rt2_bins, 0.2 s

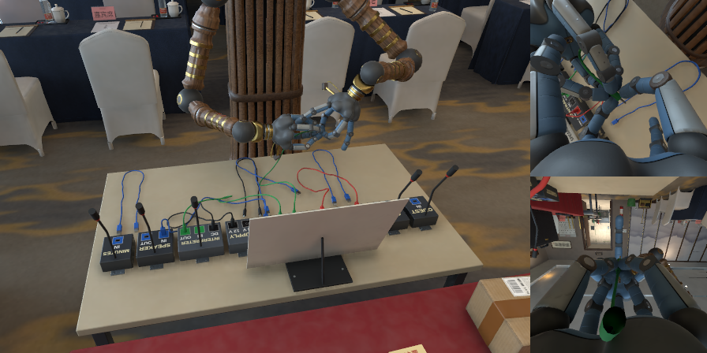R 524 74 197, -1 99 -12, -73 8 68, 6, tips 0 -14 178, 13 -1 177, 1 12 177, -13 -2 177. L 522 94 182, 0 -57 -82, -100 0 0, 9, tips 0 15 161, 116 0 177, 1 -13 160, -116 0 177. Base. Camera 1771 -372 965, -79 16 -60, 19 98 0

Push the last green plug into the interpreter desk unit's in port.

0 128 128 128 128 128 128 255 128 128 128 128 128 128 128 128 128 128 128 128 127 129 129 128 128 128 232 128 129 128 130 128 127 128 125 129 126 128 127 128 128 128
